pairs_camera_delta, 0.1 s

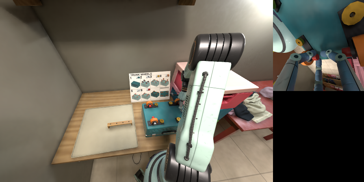R 343 142 663, 4 95 30, 81 -21 55, 16, tips 0 -16 147, 13 7 146, -15 9 147. Base. Camera 757, 0 -72 -69

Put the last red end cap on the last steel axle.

position x=+0 y=+4 z=-2 rotation rx=-1.2 ry=+0.4 rz=-0.4 grip=-15 thumb thumb_x=+0 thumb_y=+3 thumb_z=-1 index index_x=+0 index_y=+0 index_z=+0 middle middle_x=+3 middle_y=-4 middle_z=-2
